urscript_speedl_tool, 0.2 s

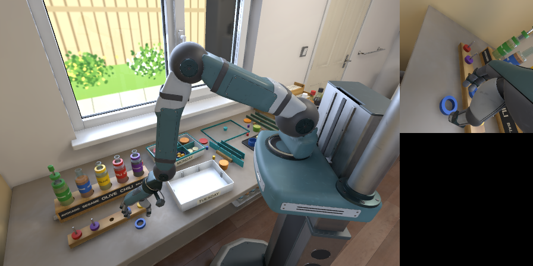R -223 672 493, 0 100 0, -100 0 -3, 57, tips 15 11 124, 21 83 125, 4 82 125. Base. Camera 1518, 1 53 85, 100 -2 0

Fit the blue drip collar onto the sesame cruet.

speedl(in_tool([0.002, -0.003, 0.017, 0.00, 0.00, 0.00]), a=5)
rq_move(104)
set_thumb([0.000, 0.000, 0.000])
set_index([0.000, 0.000, 0.000])
set_middle([0.000, 0.000, 0.000])
set_base([0.000, 0.000, 0.00])
